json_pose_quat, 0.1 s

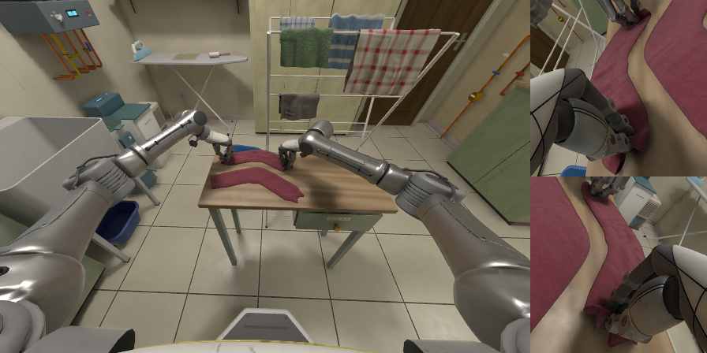R 731 -76 837, 1 1 -100, 61 79 2, 3, tips 17 39 135, 24 57 135, 6 59 135, -11 52 132. L 765 206 837, 1 -2 -100, -35 94 -2, 0, tips 17 -41 136, 26 -55 136, 8 -56 136, -11 -52 132. Base. Camera 135 3 1385, 69 2 -73, 3 -100 0
{"right": {"position": [0.731, -0.076, 0.837], "rotation": [0.004, 0.321, 0.947, 0.007], "gripper": 0.003, "thumb": [0.017, 0.039, 0.135], "index": [0.024, 0.057, 0.135], "middle": [0.006, 0.059, 0.135], "ring": [-0.011, 0.052, 0.132]}, "left": {"position": [0.765, 0.206, 0.837], "rotation": [0.005, -0.176, 0.984, -0.010], "gripper": 0.000, "thumb": [0.017, -0.041, 0.136], "index": [0.026, -0.055, 0.136], "middle": [0.008, -0.056, 0.136], "ring": [-0.011, -0.052, 0.132]}, "base": [0.000, 0.000, 0.000]}

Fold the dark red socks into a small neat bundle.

{"right": {"position": [0.732, -0.075, 0.834], "rotation": [0.003, 0.321, 0.947, 0.006], "gripper": 0.000, "thumb": [0.018, 0.046, 0.134], "index": [0.024, 0.053, 0.135], "middle": [0.006, 0.054, 0.135], "ring": [-0.011, 0.051, 0.132]}, "left": {"position": [0.765, 0.205, 0.834], "rotation": [0.005, -0.177, 0.984, -0.011], "thumb": [0.024, -0.089, 0.109], "index": [0.019, -0.030, 0.123], "middle": [0.006, -0.043, 0.129]}}
